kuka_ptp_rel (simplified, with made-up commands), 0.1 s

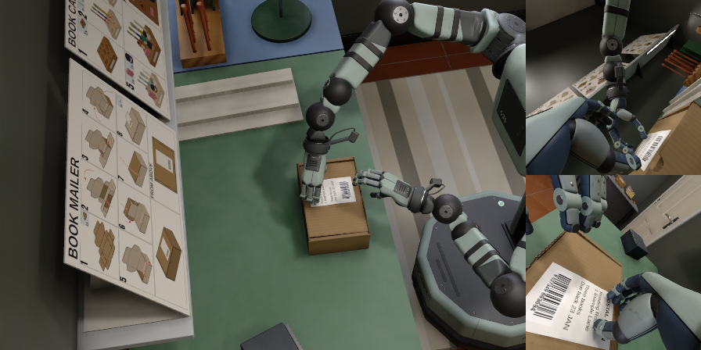R joints 114 14 45 75 14 -27 -70, 598 -23 90, 0 2 -100, 46 89 2, 34, tips 12 18 104, 18 63 105, 4 65 106, -11 64 102. L joints 72 45 64 129 -54 36 -135, 484 16 130, 67 -46 -58, -48 34 -81, 60, tips 13 -3 104, 18 -76 105, 3 -75 105, -10 -76 102. Torso joints 617. Base. Camera 834 936 1653, -6 -55 -83, -98 21 -7

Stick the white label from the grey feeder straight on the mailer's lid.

R: PTP_REL {A1 1.72, A2 1.31, A3 0.20, A4 4.62, A5 0.34, A6 2.41, A7 0.87}
R: GRIP(34.9)
R: SET_thumb({thumb_x 0.2, thumb_y -2.2, thumb_z -0.3})
L: PTP_REL {A1 2.06, A2 5.21, A3 -1.60, A4 1.86, A5 2.36, A6 -2.90, A7 2.44}
L: GRIP(75.1)
L: SET_thumb({thumb_x 0.0, thumb_y 3.3, thumb_z 0.0})
L: SET_index({index_x 0.0, index_y -3.7, index_z 0.0})
L: SET_middle({middle_x 0.0, middle_y -3.2, middle_z 0.0})
L: SET_ring({ring_x 0.0, ring_y -2.8, ring_z 0.0})
